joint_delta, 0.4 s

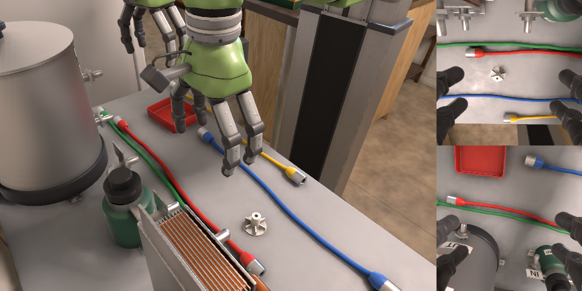R joints -10 -30 89 57 69 -158 -21, 445 -135 1010, 0 0 -100, -18 98 0, 96, tips 18 -58 147, 18 54 147, -18 54 147, -18 -54 147. L joints -7 -4 81 31 127 138 -142, 540 139 995, -1 0 -100, -11 -99 0, 95, tips 18 57 147, 18 -53 147, -18 -53 147, -18 53 147. Torso joints 773. Base. Camera 776 389 1275, -53 -55 -65, -72 69 1

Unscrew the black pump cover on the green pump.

R489542469494517486414472t500512500i500481500m500481500r500519500 L469584426470533455478473t500488500i500517500m500517500r500483500 B500500500
